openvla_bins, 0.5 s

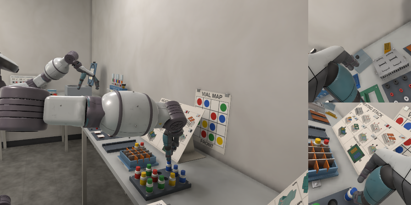R 70 226 891, -5 96 29, 31 -26 91, 13, tips 21 35 153, 23 81 155, 9 55 93. L -513 -118 1593, -5 99 16, -84 4 -55, 119, tips 22 14 152, 30 -130 154, 6 -130 154. Base. Camera 458, 5 -99 -16

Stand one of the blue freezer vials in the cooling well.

127 146 131 128 128 128 27 128 128 128 128 128 128 128 128 128 128 128 128 128 128 128 255 128 128 128 128 128 128 128 128 128 128 128 128
